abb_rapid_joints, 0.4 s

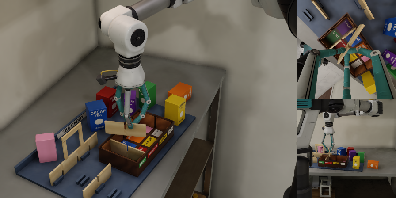R joints 60 73 -73 110 -103 81 -39, 412 -329 125, 1 0 -100, -24 -97 -1, 0, tips 0 -8 199, 4 4 197, -4 4 198. Torso joints 452. Base. Camera 445 659 869, -7 -83 -55, -100 9 0
MoveAbsJ [60.0,73.2,-73.3,110.3,-102.7,81.0,-39.1], vmax, fine, tool0;
g_MoveTo 0.4;
Set_thumb [0.0,-8.3,198.6];
Set_index [3.8,4.3,197.2];
Set_middle [-4.2,3.9,198.1];
Set_torso [452.3];
Set_base [0.0,0.0,0.0];

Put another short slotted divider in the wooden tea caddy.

MoveAbsJ [56.4,80.4,-72.9,114.8,-101.9,77.6,-19.9], vmax, fine, tool0;
g_MoveTo 15.7;
Set_thumb [0.0,10.8,191.1];
Set_index [-13.7,-7.4,188.3];
Set_middle [13.0,-11.9,188.1];
Set_base [-0.1,0.0,0.0];
